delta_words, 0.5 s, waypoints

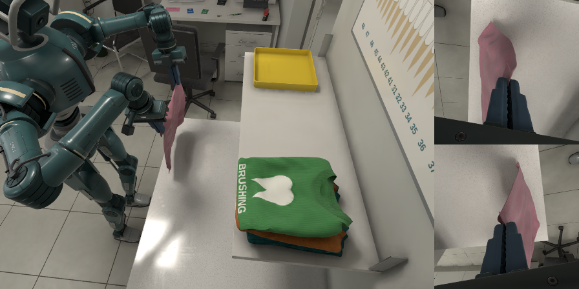R -183 621 556, 20 96 18, -97 18 13, 2. L -153 620 793, 15 96 -22, 97 -18 -14, 2. Base. Camera 1813, 0 78 62, 100 0 0

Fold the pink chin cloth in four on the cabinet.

R left 5 up 34 away 8 tipnear 1 ccw 2 tipright 1 close 2 L left 10 up 33 away 9 ccw 2 tipright 1 close 2 B500500500
